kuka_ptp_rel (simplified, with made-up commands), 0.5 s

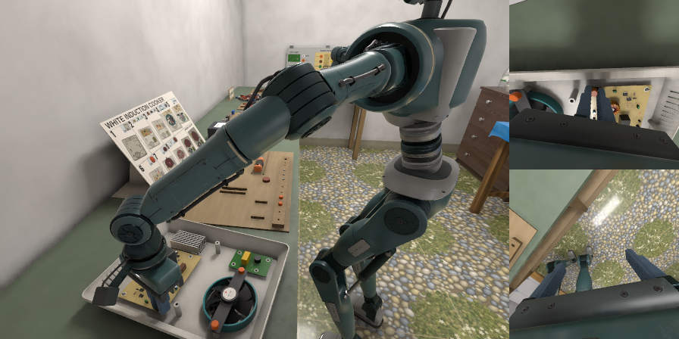R joints 113 66 -119 122 -86 79 -127, 378 -282 982, 0 0 -100, 0 -100 0, 110. L joints 70 91 -116 54 -58 54 -130, 219 732 812, 1 0 -100, 99 12 1, 11. Torso joints 426. Base. Camera -131 849 1275, 58 -66 -47, -75 -66 -1

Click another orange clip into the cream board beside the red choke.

R: PTP_REL {A1 0.00, A2 0.10, A3 -0.03, A4 0.03, A5 -0.03, A6 -0.02, A7 -0.06}
L: PTP_REL {A1 0.81, A2 1.14, A3 1.16, A4 1.35, A5 -2.29, A6 0.88, A7 1.24}
L: GRIP(26.3)
